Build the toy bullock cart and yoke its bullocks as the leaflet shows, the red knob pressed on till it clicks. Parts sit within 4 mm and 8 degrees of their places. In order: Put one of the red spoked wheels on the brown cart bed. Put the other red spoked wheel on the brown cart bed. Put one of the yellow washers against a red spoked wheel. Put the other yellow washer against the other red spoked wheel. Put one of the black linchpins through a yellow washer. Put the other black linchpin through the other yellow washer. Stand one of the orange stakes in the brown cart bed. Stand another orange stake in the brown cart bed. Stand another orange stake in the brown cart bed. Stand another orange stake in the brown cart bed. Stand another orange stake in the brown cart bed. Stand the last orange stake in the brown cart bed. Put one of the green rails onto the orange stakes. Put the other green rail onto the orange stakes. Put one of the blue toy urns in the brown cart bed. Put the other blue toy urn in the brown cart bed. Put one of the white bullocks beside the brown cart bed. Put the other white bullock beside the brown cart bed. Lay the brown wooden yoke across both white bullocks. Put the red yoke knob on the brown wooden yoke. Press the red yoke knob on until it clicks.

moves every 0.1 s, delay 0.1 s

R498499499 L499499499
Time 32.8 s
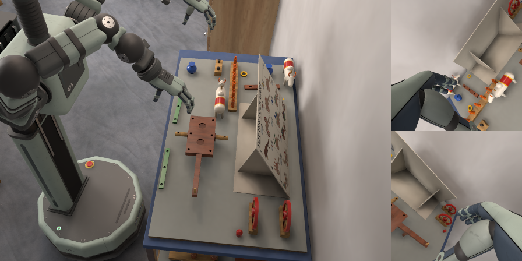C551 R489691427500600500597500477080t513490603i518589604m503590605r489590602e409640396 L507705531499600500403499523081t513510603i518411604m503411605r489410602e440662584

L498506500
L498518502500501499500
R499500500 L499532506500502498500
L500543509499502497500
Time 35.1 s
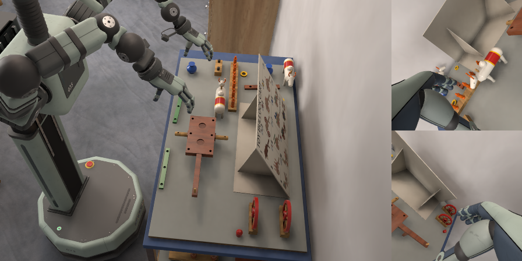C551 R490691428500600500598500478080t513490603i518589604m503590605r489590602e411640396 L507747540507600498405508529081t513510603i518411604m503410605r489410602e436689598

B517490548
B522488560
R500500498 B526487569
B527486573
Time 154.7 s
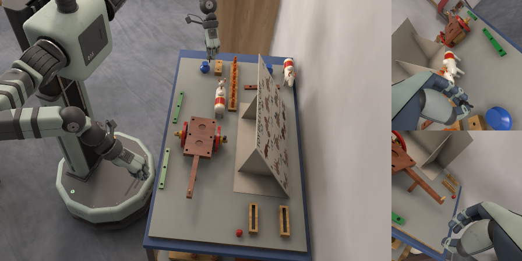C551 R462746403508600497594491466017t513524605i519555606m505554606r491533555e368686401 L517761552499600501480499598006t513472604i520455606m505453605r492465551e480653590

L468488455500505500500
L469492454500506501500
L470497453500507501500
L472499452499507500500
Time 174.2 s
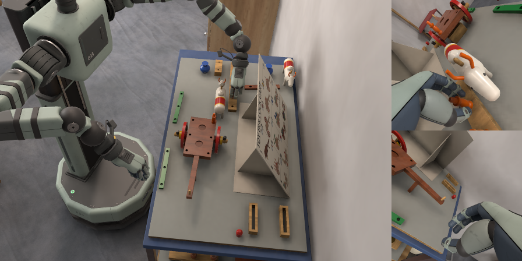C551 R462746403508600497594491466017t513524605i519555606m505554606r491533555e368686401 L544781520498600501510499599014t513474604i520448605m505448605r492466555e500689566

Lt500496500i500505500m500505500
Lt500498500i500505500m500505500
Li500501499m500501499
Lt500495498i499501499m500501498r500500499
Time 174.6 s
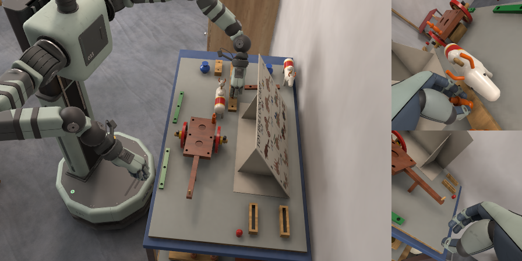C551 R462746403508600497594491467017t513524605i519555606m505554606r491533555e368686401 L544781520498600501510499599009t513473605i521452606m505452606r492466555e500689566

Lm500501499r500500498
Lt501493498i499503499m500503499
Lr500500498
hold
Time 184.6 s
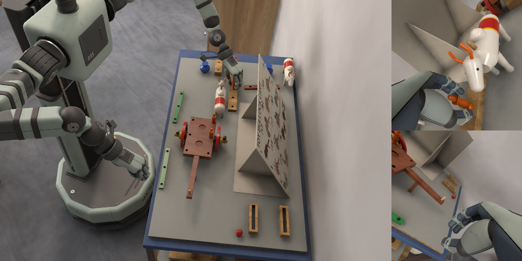C551 R462746403508600497594491467017t513524605i519555606m505554606r491533555e368686401 L545781533511598484438519576024t512478605i520442605m505442606r492466555e497679581

Lt500494500i500506500m500506500
Lt500494500i500506500m500506500
Lt500494500i500506500m500506500
Lt500497499i500506499
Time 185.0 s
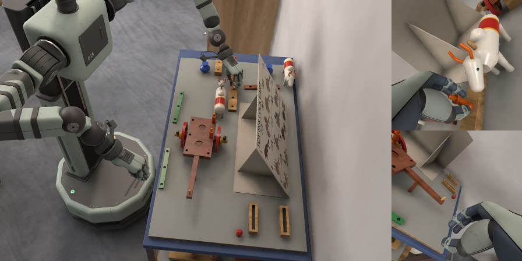C551 R462746403508600497594491467017t513524605i519555606m505554606r491533555e368686401 L545781533511598484438519576010t512472605i520449606m505449606r492466555e497679581

Lt500497499i500504500m500503499
Lt501492498i499502499m500504498
Lt501491498r500500498
Lt501492498
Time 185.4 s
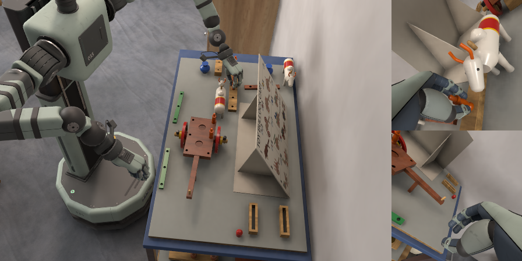C551 R462746403508600497594491467017t513524605i519555606m505554606r491533555e368686401 L545781533511598484438519576008t512471605i520452606m506451606r492466555e497679581

Lr500500497
hold
hold
L499492500
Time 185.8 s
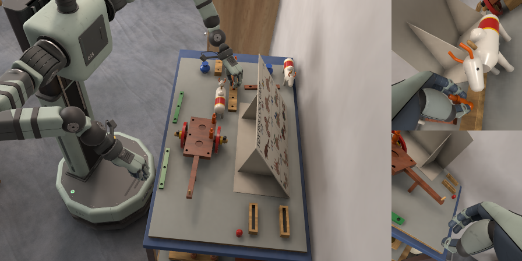C551 R462746403508600497594491467017t513524605i519555606m505554606r491533555e368686401 L545781533511598485438519576008t513471605i520451606m506450606r492466552e497679581

L499484500t500493498i499503499r500499499
L498477498
L497471496
L496462491500501500500
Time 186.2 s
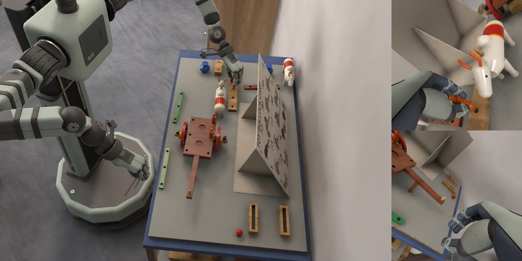C551 R462746403508600497594491467017t513524605i519555606m505554606r491533555e368686401 L545774532511598484438519576008t513471605i520451605m506450606r492466551e494672582

L495454487500502500500
L493451481500503500500
L492453476500504500500e483470493
L489461466500505500500
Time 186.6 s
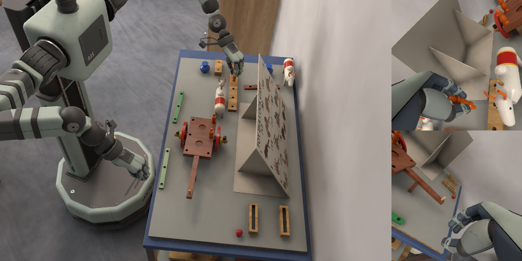C551 R462746403508600497594491466017t513524605i519555606m505554606r491533555e368686401 L542756526511598484441519578008t513471605i520451605m506450606r492465551e487658580

L487471458500506500500
L485483451500507500500
L484492449500507500500
L483498448499507500500
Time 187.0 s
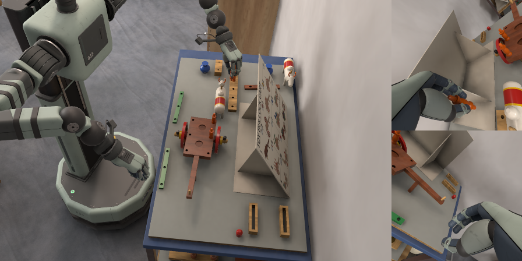C551 R462746403508600497594491466017t513524605i519555606m505554606r491533555e368686401 L537745508510598483448519583008t513471605i520451605m506450606r492465551e484653570

L483499448499507500500
L483499448499507500500
L483499448500508500500
L483500448500508500500
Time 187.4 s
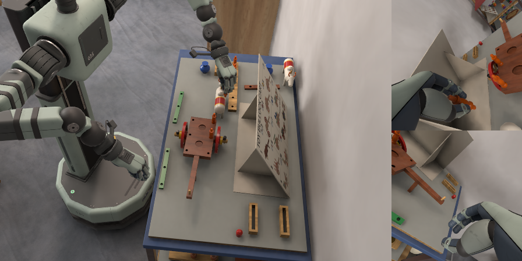C551 R462746403508600497594491467017t513524605i519555606m505554606r491533555e368686401 L530745486508598482457520588008t513471605i520451605m506450606r492465551e484655555

L483499448500507500500
L483499448499507500500
L484500449499507500500
L484504450500507500500
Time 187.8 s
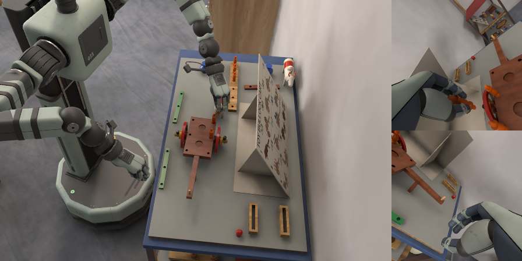C551 R462746403508600497594491466017t513524605i519555606m505554606r491533555e368686401 L522745464505598481466519592008t513471605i520451605m506450606r492465551e482660541

L485510452500507500500
L486520458499507499500
L489529467499505499500
L493529480499503500500
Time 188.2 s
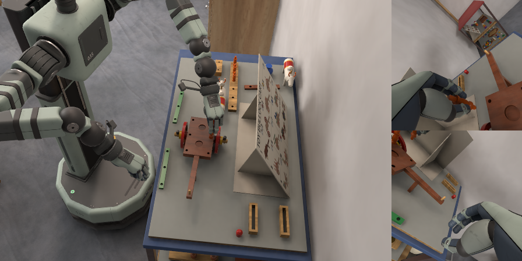C551 R462746403508600497594491466017t513524605i519555606m505554606r491533555e368686401 L516752445504598481476519595008t513471605i520451605m506450606r492465551e482671528

L496523491
L499513498
hold
hold
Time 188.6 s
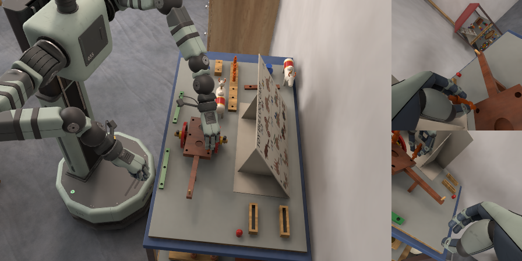C551 R462746403508600497594491467017t513524605i519555606m505554606r491533555e368686401 L515760440503598480477520595008t513471605i520451605m506450606r492465551e482677525

hold
L500499502501500499500
L500500502503500499500
L500500501504500499500
